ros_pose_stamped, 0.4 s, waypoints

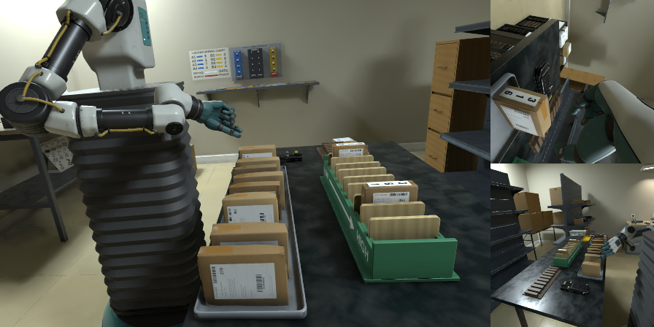R 340 -168 899, 84 -7 -53, 9 100 0, 30, tips 15 15 125, 15 77 125, 6 43 74, -9 40 66, -21 39 59. Base. Camera 367 -1076 1093, -1 95 -31, 100 -1 -9
pose: {position: {x: 0.3397, y: -0.1684, z: 0.8995}, orientation: {x: 0.039, y: 0.875, z: -0.021, w: 0.482}}
gripper: {position: 0.0300}
thumb: {thumb_x: 0.0152, thumb_y: 0.0153, thumb_z: 0.1248}
index: {index_x: 0.0152, index_y: 0.0774, index_z: 0.1250}
middle: {middle_x: 0.0059, middle_y: 0.0432, middle_z: 0.0740}
ring: {ring_x: -0.0095, ring_y: 0.0401, ring_z: 0.0660}
little: {little_x: -0.0214, little_y: 0.0388, little_z: 0.0592}
base: {forward: 0.0000, left: 0.0000, turn_left: 0.000}

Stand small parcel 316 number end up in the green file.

pose: {position: {x: 0.3349, y: -0.1650, z: 0.9020}, orientation: {x: 0.038, y: 0.876, z: -0.021, w: 0.480}}
gripper: {position: 0.0303}
middle: {middle_x: 0.0059, middle_y: 0.0432, middle_z: 0.0741}
ring: {ring_x: -0.0095, ring_y: 0.0393, ring_z: 0.0654}
little: {little_x: -0.0216, little_y: 0.0393, little_z: 0.0590}
base: {forward: -0.0327, left: 0.0228, turn_left: -0.001}
